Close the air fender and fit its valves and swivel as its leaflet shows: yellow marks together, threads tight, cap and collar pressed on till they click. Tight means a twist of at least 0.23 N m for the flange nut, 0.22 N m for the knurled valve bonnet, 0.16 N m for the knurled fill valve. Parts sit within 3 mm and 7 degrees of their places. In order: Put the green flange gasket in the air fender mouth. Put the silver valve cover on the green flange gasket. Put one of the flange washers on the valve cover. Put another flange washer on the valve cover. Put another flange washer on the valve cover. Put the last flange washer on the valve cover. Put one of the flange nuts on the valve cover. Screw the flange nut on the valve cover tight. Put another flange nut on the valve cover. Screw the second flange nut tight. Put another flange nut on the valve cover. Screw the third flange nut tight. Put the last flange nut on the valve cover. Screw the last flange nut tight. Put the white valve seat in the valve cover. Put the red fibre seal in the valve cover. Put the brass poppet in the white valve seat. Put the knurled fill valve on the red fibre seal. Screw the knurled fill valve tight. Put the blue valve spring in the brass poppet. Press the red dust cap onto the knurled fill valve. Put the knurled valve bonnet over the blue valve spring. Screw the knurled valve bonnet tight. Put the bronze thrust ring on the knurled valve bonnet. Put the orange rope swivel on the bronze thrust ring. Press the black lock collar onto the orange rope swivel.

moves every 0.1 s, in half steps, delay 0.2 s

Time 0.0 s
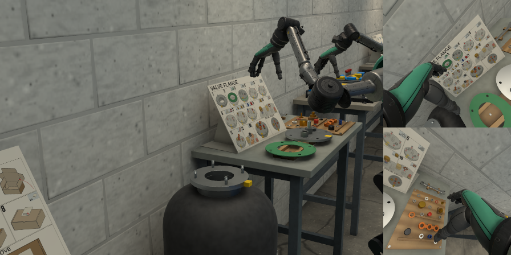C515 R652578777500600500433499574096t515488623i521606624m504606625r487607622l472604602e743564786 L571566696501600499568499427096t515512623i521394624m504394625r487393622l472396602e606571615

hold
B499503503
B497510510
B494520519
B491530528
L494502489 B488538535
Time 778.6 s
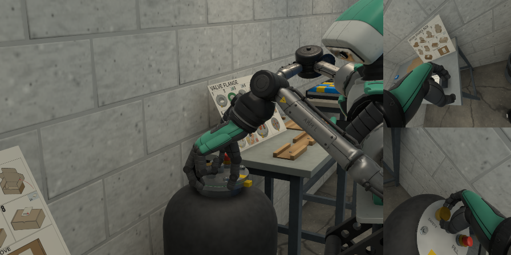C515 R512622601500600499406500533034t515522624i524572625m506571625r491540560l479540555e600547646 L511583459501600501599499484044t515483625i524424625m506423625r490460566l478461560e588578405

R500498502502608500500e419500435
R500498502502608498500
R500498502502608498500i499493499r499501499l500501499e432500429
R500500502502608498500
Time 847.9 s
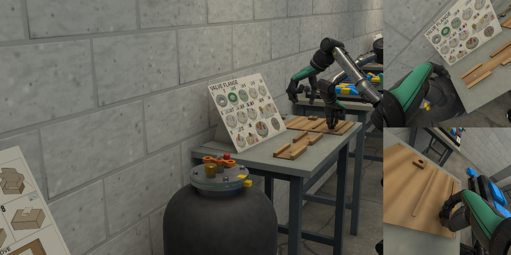C515 R655633759500600501567500574021t515528624i524563626m507564625r490540560l479540554e711551763 L597583654502600500581499441044t515483625i524424625m506423625r490460566l478461560e643577572

R529434530i498492497m500494498l500501498
R546442548500504500500t502516495i498491497m500493497r500501499e555458529 Le500500500
R559454561500506500500t501517495e567462534
R561464561500508500500r499501499
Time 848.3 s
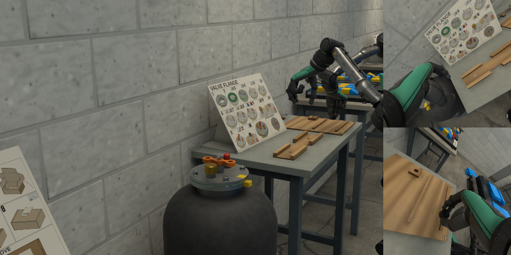C515 R658621762499600501568500573021t515528624i524563626m506564625r490541557l478541552e716545766 L597583654502600500581499441044t515483625i524424625m506423625r490460566l478461560e643577572

R556468556498506498500r499501499
R542474543500504498500
R530482533500504498500
R515490515
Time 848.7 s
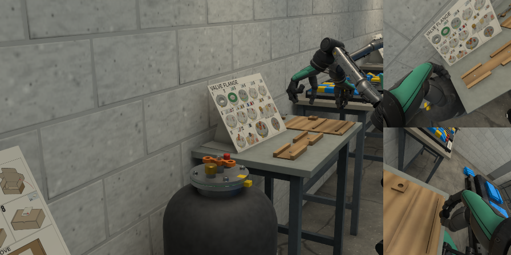C515 R670613774499600500571500570020t515529624i524563626m506564625r490542556l478542551e730539772 L597583654502600500581499441044t515483625i524424625m506423625r490460566l478461560e643578572

R505496505
hold
hold
B500501500
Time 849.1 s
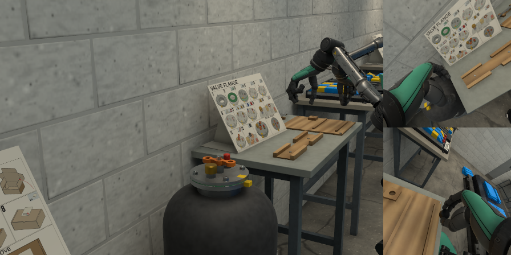C515 R674610778500600501572500569020t515529624i524563626m506564625r490542556l478542551e734537774 L597583654502600500581499441044t515483625i524424625m506423625r490460566l478461560e643578572

B500504502
R500498500 B501510504
B502515506
B502521508
B502526510
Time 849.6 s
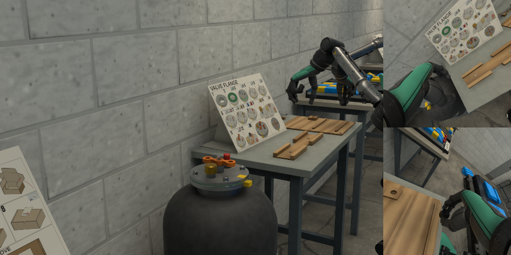C515 R673610777500600500572500570020t515529624i524563626m506564625r490542556l478542551e732538772 L596583653501600500581499442044t515483625i524424625m506423625r490460566l478461560e642578570

B502531512
B502535514
B503540516
B503544517
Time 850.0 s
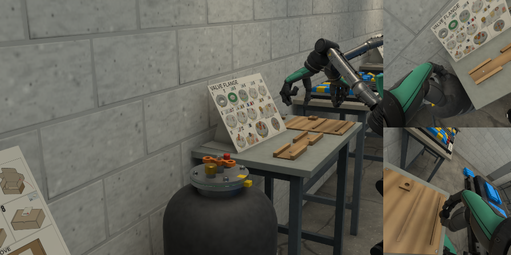C515 R661610769500600500570500572020t515529624i524563626m506564625r490542556l478542551e721537766 L588583642501600500583499444044t515483625i524424625m506423625r490460566l478461560e637578561

B503548519
B504552520
B504556522
B504559523
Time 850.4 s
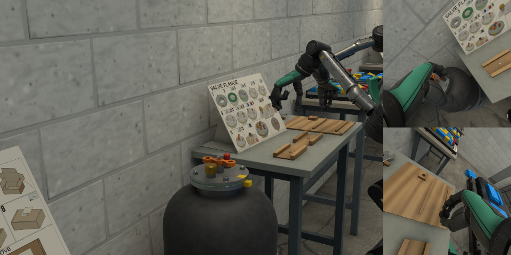C515 R642610754500600500566500575020t515529624i524563626m506564625r490542556l478542551e703537754 L576583624502600500586499448044t515483625i524424625m506423625r490460566l478461560e629578545

B504561524
B504563524
B504564525
B504566526
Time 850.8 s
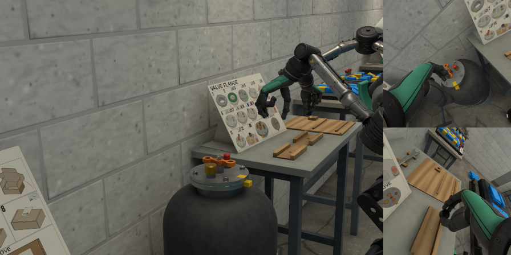C515 R618610732500600501561500579020t515529624i524563626m506564625r490542556l478542551e679537736 L561583598501600500589499454044t515483625i524424625m506423625r490460566l478461560e618578523

B504567526
B504567526
B504567526
B504567526
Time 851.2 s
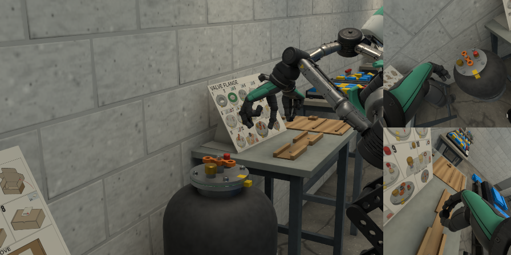C515 R593610706500600500555500583020t515529624i524563626m506564625r490542556l478542551e653537714 L546583568501600500592499461044t515483625i524424625m506423625r490460566l478461560e608578497

B504566526
B504564526
B504562524
B504560523
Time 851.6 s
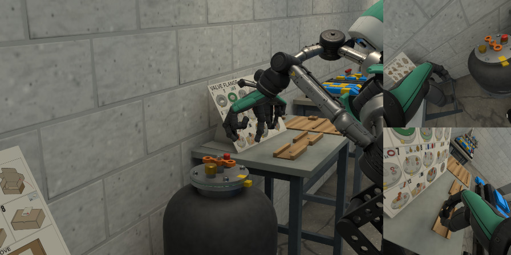C515 R570610677500600501549500587020t515529624i524563626m506564625r490542556l478542551e629537690 L532583536502600500595499468044t515483625i524424625m506423625r490460566l478461560e601578470

B504557522
B504554522
B504551520
B503547518
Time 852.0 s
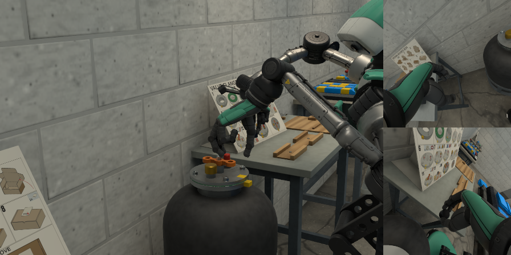C515 R550610649500600501543499590020t515529624i524563626m506564625r490542556l478542551e608537667 L523583506502600501597499474044t515483625i524424625m506423625r490460566l478461560e595578445

B503543517
B503538515
B503534513
B502529511
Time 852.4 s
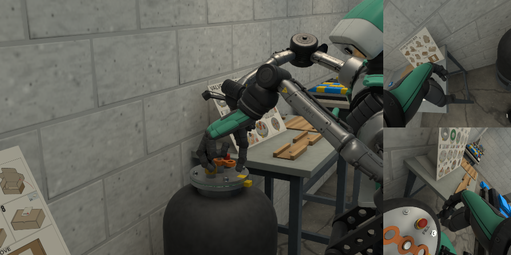C515 R536610626500600501538499593020t515529624i524563626m506564625r490542556l478542551e593537647 L516583482502600501598499480044t515483625i524424625m506423625r490460566l478461560e592578426

B502524510
B501519508
B501514505
B500508503
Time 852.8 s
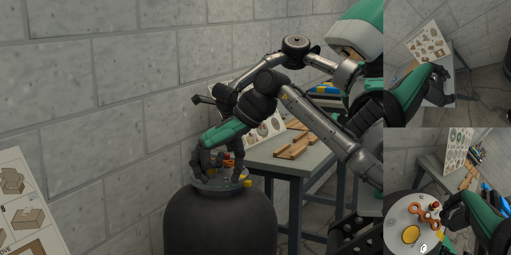C515 R528610612500600501535499594020t515529624i524563626m506564625r490542556l478542551e584537635 L513583467502600501599499483044t515483625i524424625m506423625r490460566l478461560e591578413

hold
hold
hold
hold
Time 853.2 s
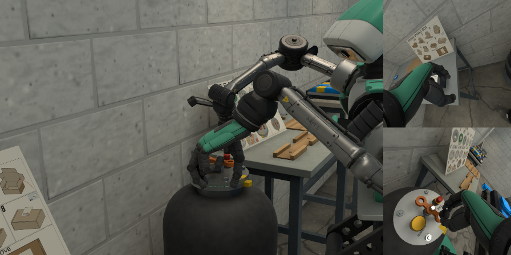C515 R526610607500600501533499594020t515529624i524563626m506564625r490542556l478542551e582537630 L512583462501600501599499484044t515483625i524424625m506423625r490460566l478461560e591578409

hold
hold
hold
hold
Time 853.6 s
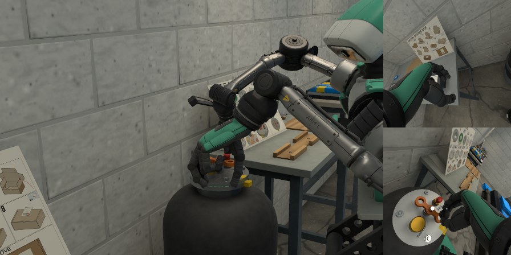C515 R526610608500600501534500594020t515529624i524563626m506564625r490542556l478542551e582537631 L512583462501600501599499484044t515483625i524424625m506423625r490460566l478461560e591578409

R483502513
R467504522
R465506522
R474506517
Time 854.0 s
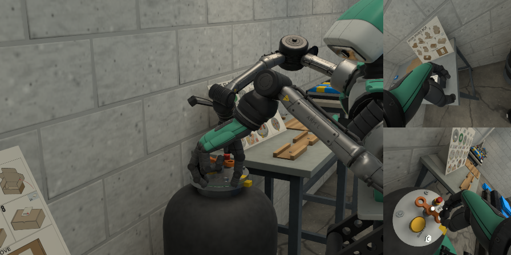C515 R525610608499600501534500594020t515529624i524563626m506564625r490542556l478542551e582538630 L513583463501600501599499484044t515483625i524424625m506423625r490460566l478461560e591578409

R484506511
R493504505
R498502502
R500502500
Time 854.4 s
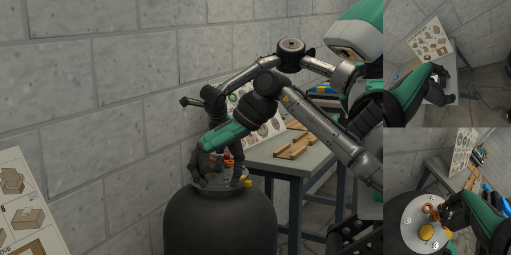C515 R519612612500600500534500594020t515529624i524563626m506564625r490542556l478542551e580540629 L512583463501600501599499484044t515483625i524424625m506423625r490460566l478461560e591578409

R500502500
hold
hold
hold
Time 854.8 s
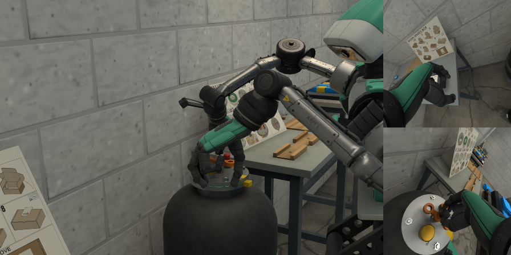C515 R519613613500600501534500594020t515529624i524563626m506564625r490542556l478542551e579540629 L513583462501600501599499484044t515483625i524424625m506423625r490460566l478461560e591578409

R500504498498498500500
R498512498
R498514500
R500512500
R500506500500500502500
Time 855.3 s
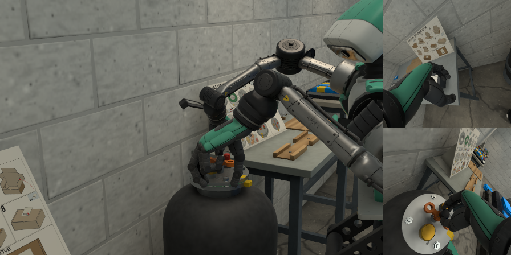C515 R518614612500600500533500595020t515529624i524563626m506564625r490542556l478542551e579541629 L513583462501600501599499484044t515483625i524424625m506423625r490460566l478461560e591578409

hold
hold
hold
R500506500t502526491i498485495m500489496r500501500
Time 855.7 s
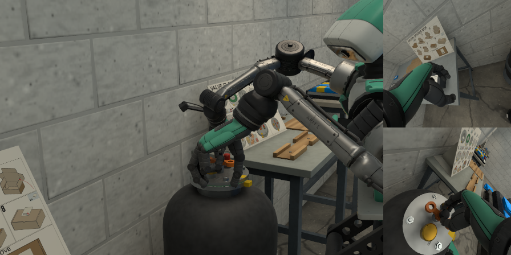C515 R518616612499600499533501595020t515529624i524563626m506564625r490542556l478542551e579541629 L513583462501600501599499484044t515483625i524424625m506423625r490460566l478461560e591578409

R500512500t504537484i497479492m500483493
R500516500t504538482i496479491
R500514500t506538482i495479491m499481491
R502514500
R502518498
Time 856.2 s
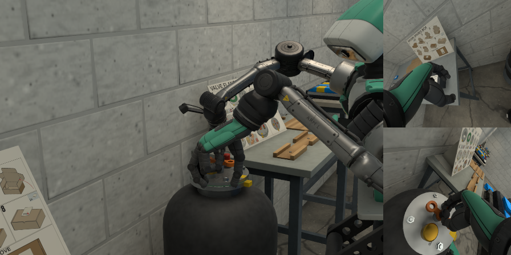C515 R518618612499600499533501595018t512530624i525561625m507565625r490543556l478542551e579542629 L513583462501600501599499484044t515483625i524424625m506423625r490460566l478461560e591578409

R502524498
R502528500
hold
R502526498
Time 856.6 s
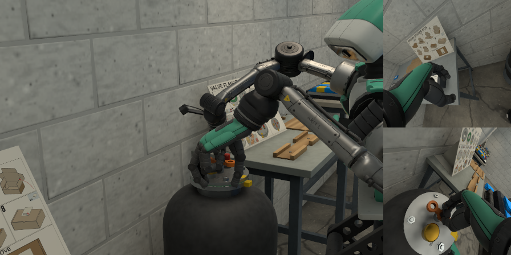C515 R518618612498600500533500594017t512531624i522562625m504564624r490543556l478542551e578543629 L513583462501600501599499484044t515483625i524424625m506423625r490460566l478461560e591577409

hold
hold
R502516498
R502508498
R502500498
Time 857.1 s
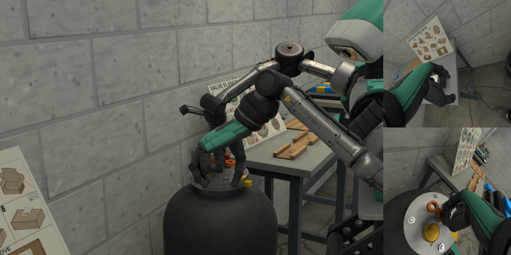C515 R518618612498600501533500594017t512530624i522562625m504564624r490543556l478542551e578543629 L513583462501600501599499484044t515483625i524424625m506423625r490460566l478461560e591578409

R502492498
R502492498
R502492498
hold
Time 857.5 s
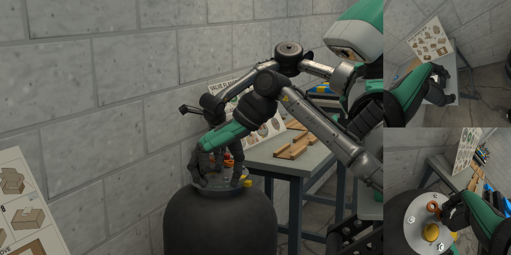C515 R518618612499600500533500595018t513530624i522562625m504564624r490543556l478542551e578543629 L512583463501600501599499484044t515483625i524424625m506423625r490460566l478461560e591578409

hold
Rt503521493i500489496m501490496
Rt500501500i500499500m500499500
Rt500499500i500501500m500501500
Rt500499500i499502500m499502500
Rt500499499i499502499m500502499
Rt500498499m500502499
